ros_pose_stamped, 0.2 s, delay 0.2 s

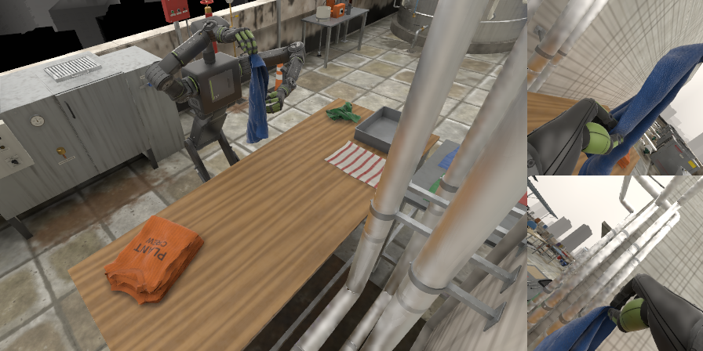R 481 -90 683, 78 -1 -63, 62 19 76, 0, tips 15 42 123, 16 58 126, 4 56 125, -13 50 122, -28 52 109. L 473 -50 435, -32 -94 -10, -94 33 -6, 0, tips 15 -40 125, 22 -52 126, 2 -47 125, -12 -47 121, -28 -49 109. Base. Camera 1357 -870 1113, -54 49 -68, 70 71 -4
right_pose: {position: {x: 0.4807, y: -0.0905, z: 0.6833}, orientation: {x: 0.577, y: 0.693, z: 0.271, w: 0.336}}
right_gripper: {position: 0.0000}
right_thumb: {thumb_x: 0.0147, thumb_y: 0.0421, thumb_z: 0.1228}
right_index: {index_x: 0.0160, index_y: 0.0578, index_z: 0.1260}
right_middle: {middle_x: 0.0042, middle_y: 0.0565, middle_z: 0.1250}
right_ring: {ring_x: -0.0126, ring_y: 0.0501, ring_z: 0.1216}
right_little: {little_x: -0.0280, little_y: 0.0516, little_z: 0.1093}
left_pose: {position: {x: 0.4732, y: -0.0497, z: 0.4347}, orientation: {x: 0.412, y: -0.616, z: 0.405, w: 0.534}}
left_gripper: {position: 0.0000}
left_thumb: {thumb_x: 0.0147, thumb_y: -0.0397, thumb_z: 0.1248}
left_index: {index_x: 0.0218, index_y: -0.0522, index_z: 0.1262}
left_middle: {middle_x: 0.0023, middle_y: -0.0466, middle_z: 0.1253}
left_ring: {ring_x: -0.0123, ring_y: -0.0465, ring_z: 0.1215}
left_little: {little_x: -0.0277, little_y: -0.0493, little_z: 0.1092}
base: {forward: 0.0000, left: 0.0000, turn_left: 0.000}

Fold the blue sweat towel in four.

right_pose: {position: {x: 0.4833, y: -0.0949, z: 0.6751}, orientation: {x: 0.577, y: 0.693, z: 0.270, w: 0.337}}
right_thumb: {thumb_x: 0.0187, thumb_y: 0.0673, thumb_z: 0.1103}
right_index: {index_x: 0.0194, index_y: 0.0381, index_z: 0.1180}
right_middle: {middle_x: 0.0043, middle_y: 0.0488, middle_z: 0.1216}
right_ring: {ring_x: -0.0126, ring_y: 0.0503, ring_z: 0.1216}
right_little: {little_x: -0.0279, little_y: 0.0520, little_z: 0.1093}
left_pose: {position: {x: 0.4748, y: -0.0326, z: 0.4384}, orientation: {x: 0.433, y: -0.629, z: 0.429, w: 0.483}}
left_gripper: {position: 0.0003}
left_thumb: {thumb_x: 0.0194, thumb_y: -0.0725, thumb_z: 0.1084}
left_index: {index_x: 0.0194, index_y: -0.0322, index_z: 0.1171}
left_middle: {middle_x: 0.0048, middle_y: -0.0389, middle_z: 0.1208}
left_ring: {ring_x: -0.0123, ring_y: -0.0473, ring_z: 0.1215}
left_little: {little_x: -0.0276, little_y: -0.0501, little_z: 0.1092}
base: {forward: 0.0000, left: 0.0001, turn_left: 0.000}
